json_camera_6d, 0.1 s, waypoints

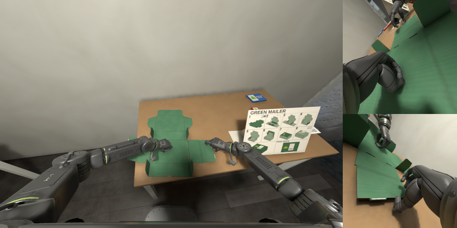R 244 217 742, -33 45 83, -76 -65 6, 25, tips 8 12 91, 14 63 92, 5 37 63, -8 33 56, -18 33 50. L -25 239 750, 13 63 77, -90 40 -18, 0, tips 14 -34 88, 16 -42 90, 5 -38 53, -9 -36 47, -18 -35 43. Base. Head 0 47. Camera 710, 0 -68 -73
{"right": {"position": [0.244, 0.217, 0.742], "rotation": [-0.568, 0.607, -0.556, -0.756, -0.652, 0.060], "gripper": 0.025, "thumb": [0.008, 0.012, 0.091], "index": [0.014, 0.063, 0.092], "middle": [0.005, 0.037, 0.063], "ring": [-0.008, 0.033, 0.056], "little": [-0.018, 0.033, 0.050]}, "left": {"position": [-0.025, 0.239, 0.750], "rotation": [0.421, 0.666, -0.616, -0.898, 0.400, -0.182], "gripper": 0.000, "thumb": [0.014, -0.034, 0.088], "index": [0.016, -0.042, 0.090], "middle": [0.005, -0.038, 0.053], "ring": [-0.009, -0.036, 0.047], "little": [-0.018, -0.035, 0.043]}, "base": [0.000, 0.000, 0.000], "head": [0.001, 0.820]}

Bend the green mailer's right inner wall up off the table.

{"right": {"position": [0.226, 0.195, 0.720], "rotation": [-0.569, 0.600, -0.562, -0.749, -0.660, 0.055], "gripper": 0.021, "thumb": [0.017, 0.017, 0.090], "index": [0.015, 0.063, 0.092], "middle": [0.005, 0.037, 0.062], "ring": [-0.008, 0.034, 0.055], "little": [-0.018, 0.033, 0.050]}, "left": {"position": [-0.025, 0.247, 0.756], "rotation": [0.425, 0.661, -0.619, -0.896, 0.404, -0.183], "gripper": 0.000, "thumb": [0.018, -0.051, 0.077], "index": [0.020, -0.026, 0.077], "middle": [0.005, -0.038, 0.053], "ring": [-0.009, -0.036, 0.046], "little": [-0.018, -0.035, 0.043]}, "base": [0.000, 0.000, 0.001], "head": [0.002, 0.820]}
